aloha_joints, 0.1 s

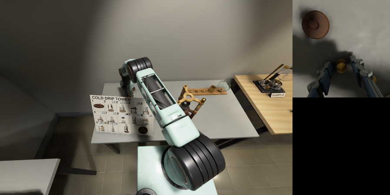R joints -24 80 1 56 -2 45 55, 601 263 747, -1 0 -100, -50 -87 0, 42. Torso joints 450. Base. Camera -8 133 1575, 58 -2 -82, -4 -100 0
[-0.417, 1.395, 0.026, 0.973, -0.029, 0.777, 0.965, 0.30, 0.450, 0.000, 0.000, 0.000]

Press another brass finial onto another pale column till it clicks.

[-0.417, 1.396, 0.026, 0.973, -0.029, 0.775, 0.965, 0.30, 0.450, 0.000, 0.000, 0.000]
